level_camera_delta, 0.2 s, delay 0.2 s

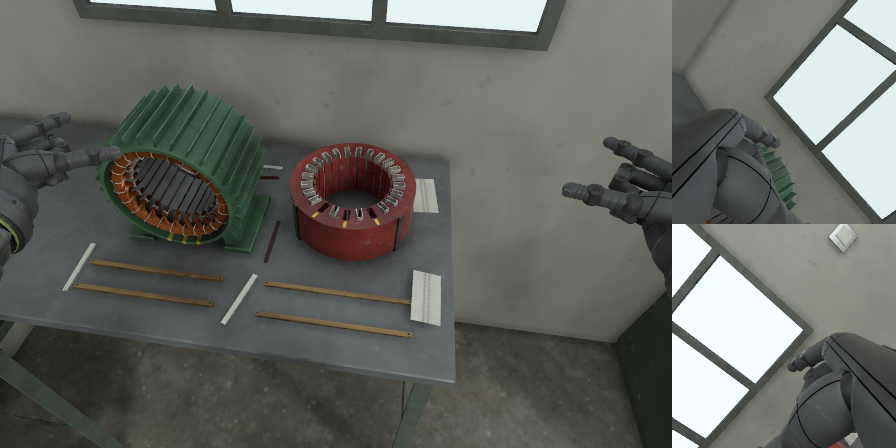R 245 270 314, -73 0 68, 68 5 73, 61, tips 13 -11 103, 13 89 104, 5 37 62, -9 34 56, -18 33 50. L -267 281 378, 63 11 77, 77 -1 -63, 61, tips 13 11 103, 13 -89 104, 5 -37 63, -8 -33 56, -18 -33 50. Base. Camera 742, 0 75 67, 100 0 0

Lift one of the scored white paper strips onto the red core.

R501500500500500500500t500500500i501500500m500500501r500500500l500500500 L501500500500500500499t500500500i501500500m500500500r500500500l501501500 B523382605
